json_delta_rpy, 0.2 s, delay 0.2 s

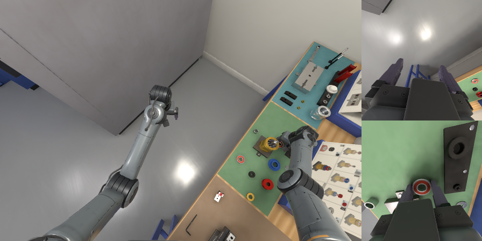R 430 -602 16, 0 0 -100, -63 -77 0, 49. L 513 83 217, 0 0 -100, 0 -100 0, 94. Base. Camera 216 1 928, 36 1 -93, 2 -100 0

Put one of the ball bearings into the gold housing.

{"right": {"position": {"x": -0.1, "y": 2.8, "z": 36.6}, "grip": 0.41}}
